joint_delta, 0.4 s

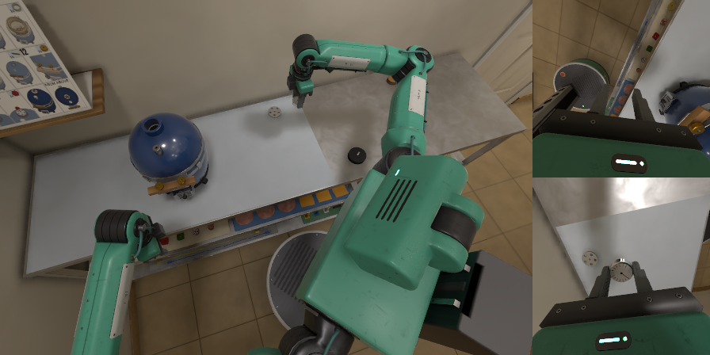R joints 93 78 -79 117 -83 102 -10, 465 -422 212, 0 0 -100, -76 65 0, 38. L joints 99 52 -86 111 -81 98 -58, 534 249 220, 0 0 -100, 88 -47 0, 40. Torso joints 582. Base. Camera 209 183 940, 23 -34 -91, -84 -54 -1

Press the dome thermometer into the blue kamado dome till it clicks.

R545350486459526514614462 L502500501500502501500500 T498 B500500500
